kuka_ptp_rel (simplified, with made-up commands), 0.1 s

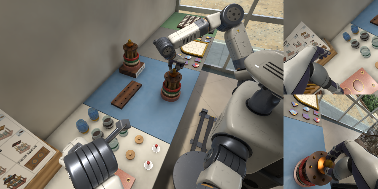R joints 138 19 -131 98 127 -106 167, 462 -188 221, 0 0 -100, -40 -91 0, 19, tips 15 27 124, 24 62 126, 6 61 126, -10 43 56, -22 42 51. L joints 8 93 36 106 95 -96 18, 411 471 329, 0 0 -100, -100 0 0, 96, tips 15 12 123, 21 -106 124, 4 -106 125, -13 -107 122, -28 -104 102. Torso joints 575. Base. Camera 181 495 792, 42 -53 -74, -80 -60 -3

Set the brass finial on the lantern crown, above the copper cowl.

R: PTP_REL {A1 0.54, A2 0.69, A3 0.81, A4 2.19, A5 -3.04, A6 1.00, A7 -4.18}
R: GRIP(24.8)
R: SET_thumb({thumb_x 0.1, thumb_y -2.5, thumb_z 0.1})
R: SET_index({index_x -0.2, index_y 2.5, index_z 0.1})
R: SET_middle({middle_x 0.0, middle_y 2.5, middle_z 0.1})
L: PTP_REL {A1 0.00, A2 0.09, A3 0.02, A4 -0.01, A5 0.07, A6 0.01, A7 0.03}
